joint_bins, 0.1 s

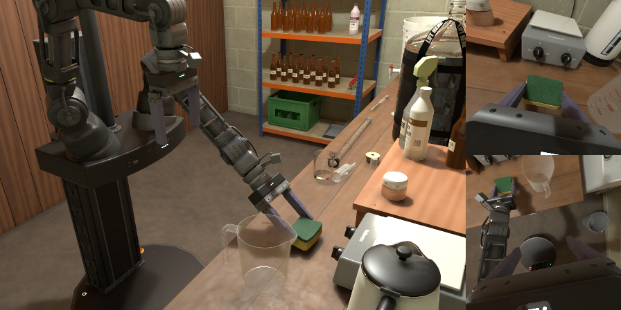R joints -55 19 -55 88 -5 81 3, 493 -207 1157, 0 0 -100, 0 -100 0, 110. L joints -53 81 -48 77 3 0 40, 743 -64 880, 77 -5 -64, -6 -100 0, 80. Torso joints 595. Camera 1083 -858 1512, -50 74 -44, 84 55 -4

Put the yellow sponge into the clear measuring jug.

128 128 128 128 128 128 128 255 134 114 137 144 116 108 120 183 128
